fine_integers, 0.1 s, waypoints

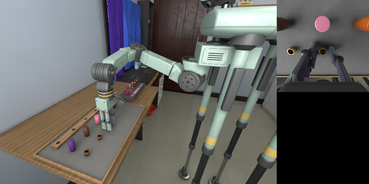R 575 262 27, 0 0 -100, -5 -100 0, 33. Base. Camera 313 681 419, 25 -87 -43, -96 -29 1
57463,26198,2742,-31394,727,62,3325,0,0,0

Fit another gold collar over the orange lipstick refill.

57463,26198,2742,-31417,700,175,1026,-22,-43,-1
